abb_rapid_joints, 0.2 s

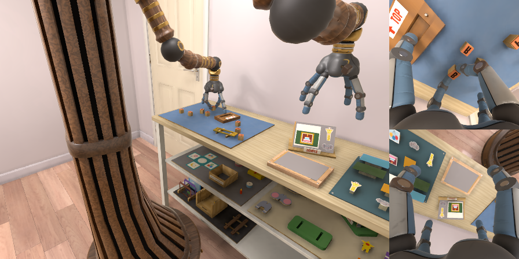R joints 67 50 -89 95 50 -94 -64, 644 -388 284, 0 0 -100, 0 100 0, 195, tips 0 -110 179, 109 0 179, 0 109 179, -109 0 179. L joints -35 23 73 72 -23 -80 -23, 607 367 56, 0 1 -100, -99 -16 0, 21, tips 0 21 178, 116 0 177, 0 -20 178, -118 0 176. Torso joints 676. Base. Camera -112 -875 539, 38 82 -42, 91 -42 -1
T_ROB_R: MoveAbsJ [66.7,50.0,-88.6,94.7,50.1,-94.0,-64.0], vmax, fine, tool0;
T_ROB_R: g_MoveTo 195.4;
T_ROB_R: Set_thumb [0.0,-109.6,178.9];
T_ROB_R: Set_index [109.4,0.0,179.0];
T_ROB_R: Set_middle [0.0,109.4,179.0];
T_ROB_R: Set_ring [-109.4,0.0,179.0];
T_ROB_L: MoveAbsJ [-35.0,23.2,72.7,72.2,-22.6,-80.0,-23.0], vmax, fine, tool0;
T_ROB_L: g_MoveTo 20.5;
T_ROB_L: Set_thumb [0.0,20.6,178.0];
T_ROB_L: Set_index [116.2,0.0,176.9];
T_ROB_L: Set_middle [0.0,-19.5,178.1];
T_ROB_L: Set_ring [-118.0,0.0,176.3];
Set_torso [676.2];
Set_base [0.0,0.0,0.0];

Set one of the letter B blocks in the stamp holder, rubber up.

T_ROB_L: MoveAbsJ [-37.7,20.5,69.0,73.8,-19.0,-81.9,-37.5], vmax, fine, tool0;
T_ROB_L: g_MoveTo 5.7;
T_ROB_L: Set_thumb [0.0,9.5,172.1];
T_ROB_L: Set_index [115.8,0.0,177.2];
T_ROB_L: Set_middle [0.0,-3.8,169.0];
T_ROB_L: Set_ring [-116.4,0.0,177.1];
Set_base [0.1,-0.1,0.0];
